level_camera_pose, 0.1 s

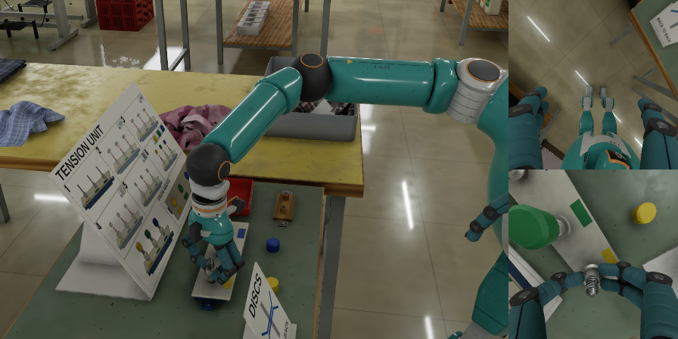R -76 683 749, 0 100 0, 78 0 -63, 18, tips 0 -20 129, 12 14 130, -12 16 131. L 349 450 517, 0 100 0, -63 0 77, 126, tips 0 75 145, 12 -74 147, -12 -74 147. Camera 734, 0 52 85, 100 0 0
R481671437500600500578500437018t500500500i500500500m500500500 L587612379500600500437500577126t500500500i500500500m500500500

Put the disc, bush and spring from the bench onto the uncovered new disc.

R481671437500600500577500436022t500498500i500503500m500502500
